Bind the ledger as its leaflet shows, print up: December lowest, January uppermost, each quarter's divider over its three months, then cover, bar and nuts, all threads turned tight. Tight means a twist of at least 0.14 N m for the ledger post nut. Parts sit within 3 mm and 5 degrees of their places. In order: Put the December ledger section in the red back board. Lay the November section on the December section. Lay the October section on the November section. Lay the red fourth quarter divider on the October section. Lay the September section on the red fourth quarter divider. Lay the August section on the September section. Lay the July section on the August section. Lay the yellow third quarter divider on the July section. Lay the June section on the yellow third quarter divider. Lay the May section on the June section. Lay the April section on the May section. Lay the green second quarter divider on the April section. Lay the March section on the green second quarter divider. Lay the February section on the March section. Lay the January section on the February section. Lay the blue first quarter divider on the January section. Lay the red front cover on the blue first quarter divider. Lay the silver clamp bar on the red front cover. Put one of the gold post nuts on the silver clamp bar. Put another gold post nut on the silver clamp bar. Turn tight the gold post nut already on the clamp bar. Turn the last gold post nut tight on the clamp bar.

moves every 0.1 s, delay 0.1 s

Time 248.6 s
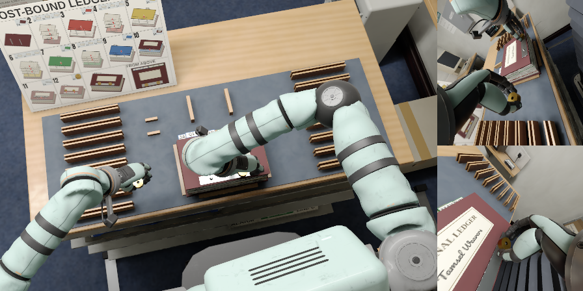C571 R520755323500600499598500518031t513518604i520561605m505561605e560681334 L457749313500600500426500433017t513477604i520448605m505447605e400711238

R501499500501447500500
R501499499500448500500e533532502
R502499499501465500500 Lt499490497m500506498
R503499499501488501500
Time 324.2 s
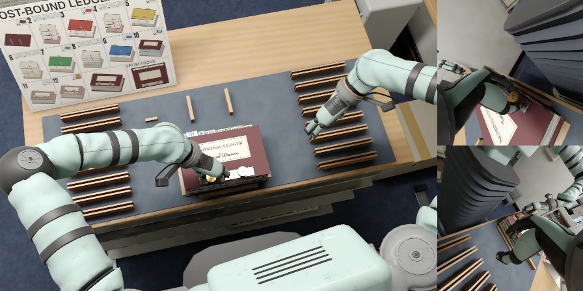C571 R568740346500600500416500446040t512513604i520565605m505565605e635666317 L500756319500600499401500516021t513477605i521444605m505443606e423672297

Lt501490497i499505498m500505498
Lt502478492i499510496m499509495
Lt503471487i498513495m499513494
hold
L500498498501504500500t504473488i497514495m500513495
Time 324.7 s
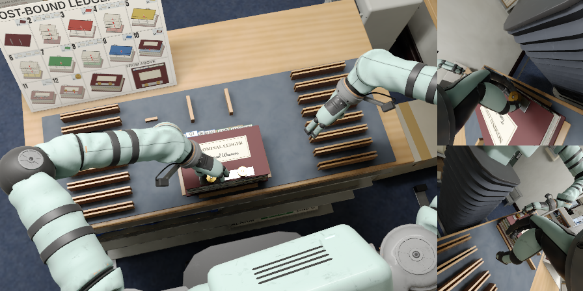C571 R568740346500600499416500446040t512513604i520565605m505565605e635666317 L500756319500600499401500516016t512474604i520446605m505446605e423672297

L500498498501523500500i498515495
L500499499500542500500
L500499499500551500500e528517517
L500499498500553500500
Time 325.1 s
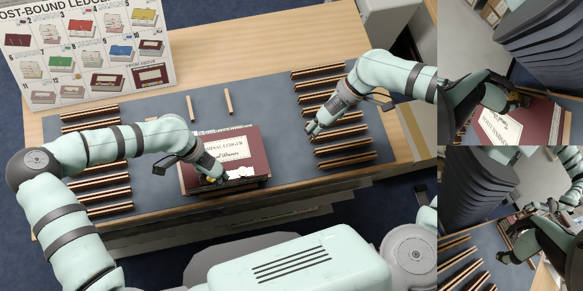C571 R568740346500600500416500446040t512513604i520565605m505565605e635666317 L500756319500600500413500549016t512474604i521446605m505446605e426678299

L500498498500553501500
L499498497500552501500e541501517
L499499497501553500500
L499499498501553500500
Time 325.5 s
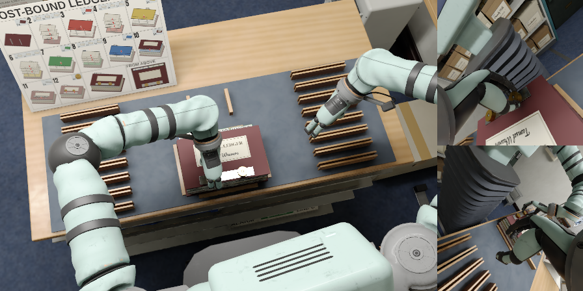C571 R568740346500600499416500446040t512513604i520565605m505565605e635666317 L501756319500600500475501597016t512475604i521446605m505446605e442681308

L498498498501553501500e535496509
L498498498501553501500
L498498498500553501500
L498498499501552501500
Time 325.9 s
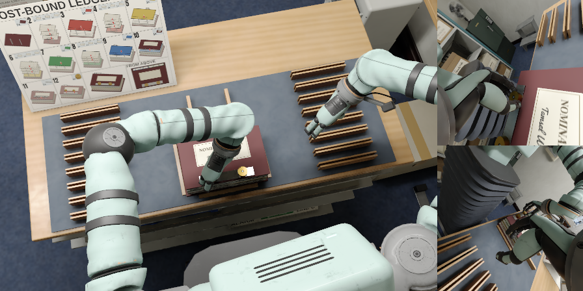C571 R568740346500600499416500446040t512513604i520565605m505565605e635666317 L501756319501600500554500584016t514475604i521446605m505447605e456680312

L497499499501552500500
L497498500501553500500
L497498501501553500500t494473488m501508496
L498498502501549500500t491474489
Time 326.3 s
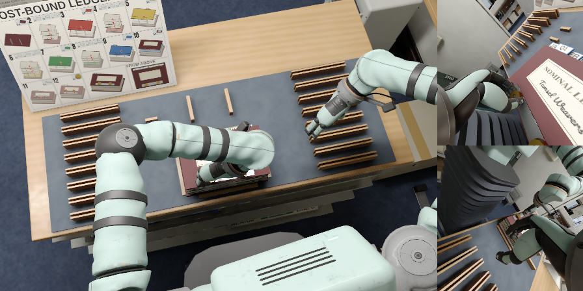C571 R568740346500600500416500446040t512513604i520565605m505565605e635666317 L501756318500600500598500519014t522474604i521446605m504450604e459682312

L498498503501530500500t487475489i497516494m501505497
L499498503501511500500t483476489i497517493
Lt480476489m501502498
hold
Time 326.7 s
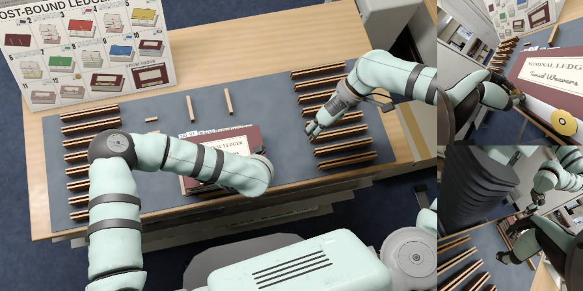C571 R568740346500600500416500446040t512513604i520565605m505565605e634666317 L500756317500600499596500473009t528471602i520445605m504454603e456685311

L499497504t485482493i499514496m500501499
Lt495495499i500505499
Lt500501500i500499500m500499500
Lt500502500
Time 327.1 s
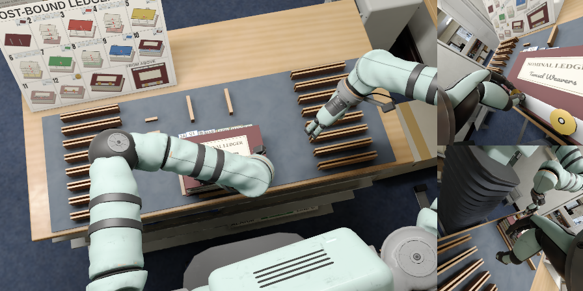C571 R568740346500600500416500446040t512513604i520565605m505565605e634666317 L501756318500600499596500472009t529471602i520444605m503454603e456685311

Lt499502500i500499500m500497500
Lt499503500i500498500m500496500
Lt497506501i500494500m500492500
Lt492513502i500489500m500484501
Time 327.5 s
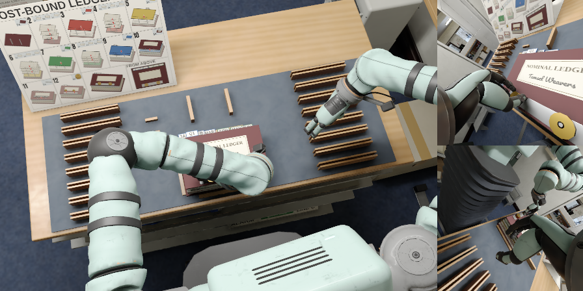C571 R568740346500600499416500446040t512513604i520565605m505565605e634666318 L500756319500600500596500472016t529474603i520442605m503449604e456685311

Lt489517502i500485500m501476501
Lt489515501i500489500m503483501
Lt492509500i500495500m502493500
Lt495504500i500501500
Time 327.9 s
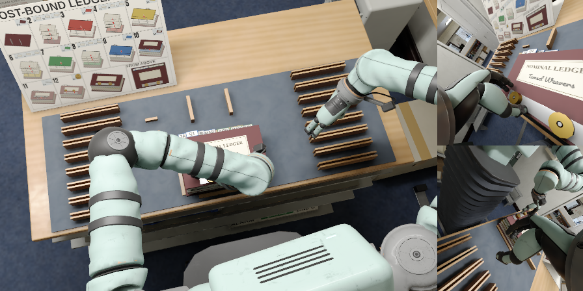C571 R568740346500600500416500446040t512513604i520565605m505565605e635666317 L501756319500600500596500472051t517491605i520427605m505427605e456685311

Li500501500
hold
Lt499500500
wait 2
L499496498
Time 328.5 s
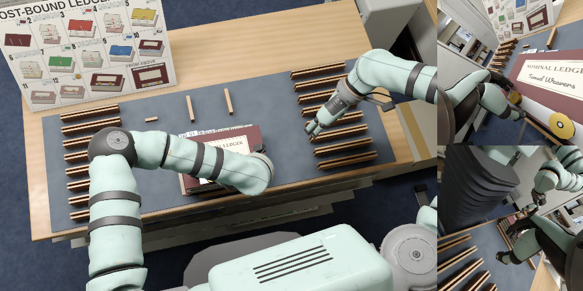C571 R568740346500600500416500446040t512513604i520565605m505565605e635666317 L501756319500600500596500472053t513493605i520428605m505428605e456685311

L499493499
L499489499
L498486499500499500500
L491483499500494500500
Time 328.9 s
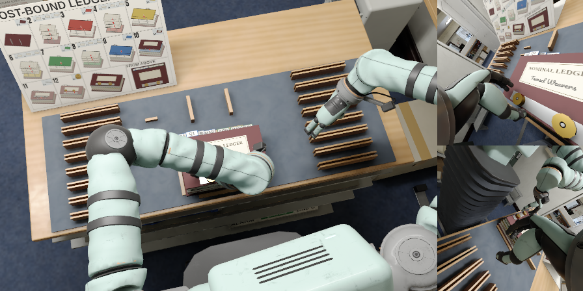C571 R568740346500600499416500446040t512513604i520565605m505565605e635666317 L500752319500600500596500472053t513493605i520428605m505428605e456682311

L481481499500489500500
L473476500500487500500
L469472500499486500500
L467471500499485501500
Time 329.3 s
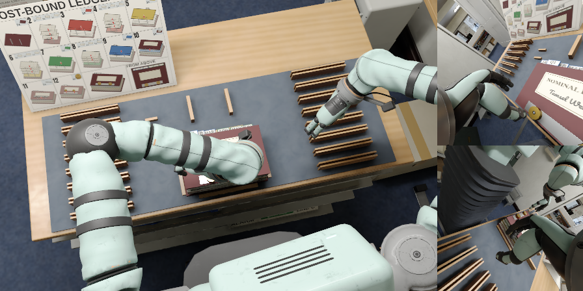C571 R568740346500600499416500446040t512513604i520565605m505565605e635666317 L492743319501600500599499488053t513493605i520428605m505428605e450673310

L468473500500485501500
L474482499500485500500
L481491499499487500500
L490496500499492501500
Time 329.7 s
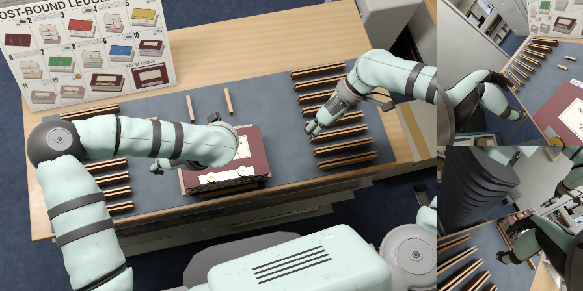C571 R568740346500600500416500446040t512513604i520565605m505565605e635666317 L479734319501600500599499511053t513493605i520428605m505428605e439662305

hold
L499499499
hold
hold
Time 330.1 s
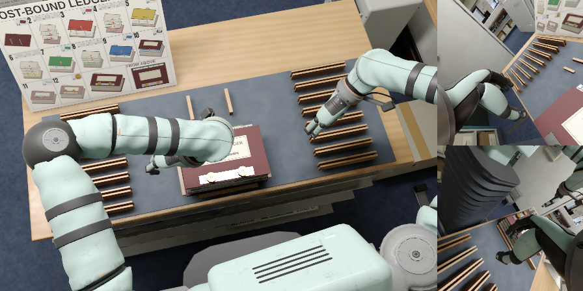C571 R568740346500600499416500446040t512513604i520565605m505565605e635666317 L478734319500600499599500516053t513493605i520428605m505428605e438660304

hold
hold
hold
hold
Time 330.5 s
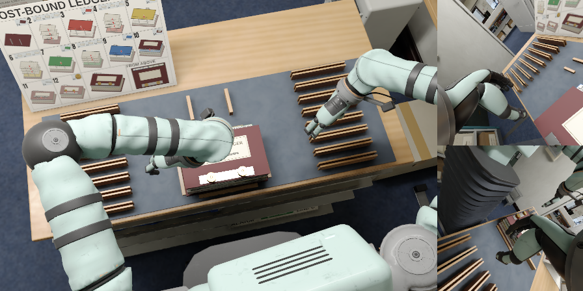C571 R568740346500600500416500446040t512513604i520565605m505565605e635666317 L478734319500600499599500516053t513493605i520428605m505428605e438660304

hold
hold
hold
hold
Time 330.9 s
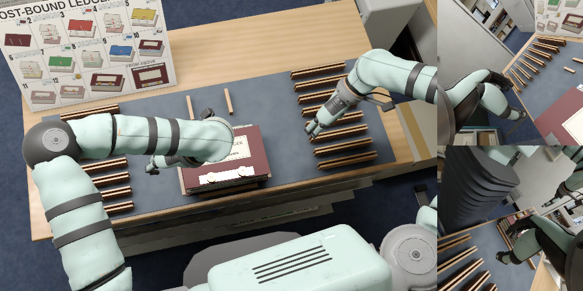C571 R568740346500600500416500446040t512513604i520565605m505565605e635666317 L478734319500600499599500516053t513493605i520428605m505428605e438660304

done
